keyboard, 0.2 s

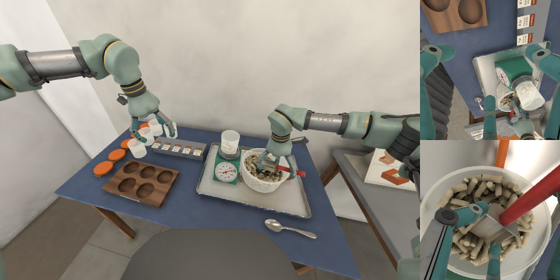R 289 472 398, 22 98 2, -51 13 -85, 88, tips 0 -11 147, 67 41 145, -54 41 145. L -184 299 402, 15 98 10, -13 -9 99, 96, tips 0 56 147, 48 -28 147, -49 -28 147. Base. Head 0 40. Camera 1368, 0 65 76, 100 0 0

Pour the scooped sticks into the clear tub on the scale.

R> d10 r8 s10 i8 j10 x15
